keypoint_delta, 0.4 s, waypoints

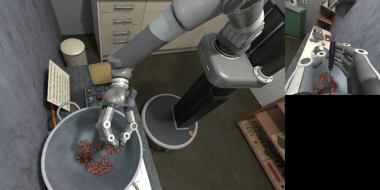R 9 525 122, 2 26 -97, -92 -37 -12, 10, tips 0 -19 176, 30 15 177, 0 14 177, -30 13 177. Base. Camera 950, 16 86 49, 98 -18 0

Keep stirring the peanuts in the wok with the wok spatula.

R527490495495468493511479497t500527488i500485494m500480490r500486494
